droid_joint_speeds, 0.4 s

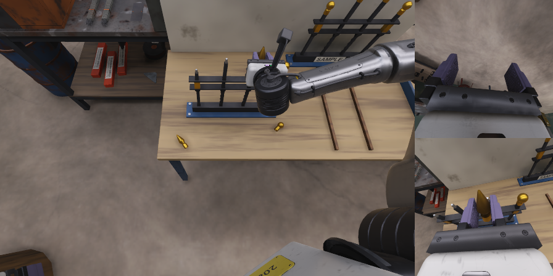R joints 89 66 -111 133 8 -95 -72, 491 -369 375, 79 -50 -36, -53 -85 1, 26. L joints -23 60 18 126 63 -100 23, 304 461 238, 0 0 -100, 0 -100 0, 94. Torso joints 470. Base. Head -30 69. Camera 209 -28 814, 32 -18 -93, -50 -87 0

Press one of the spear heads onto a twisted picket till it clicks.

[-0.06, 0.06, -0.12, -0.27, -0.73, 0.19, 0.10, 1.00, 0.00, -0.01, -0.01, -0.01, -0.01, 0.01, -0.01, 0.00, 0.006, 0.000, 0.000, 0.000, 0.00, 0.00]
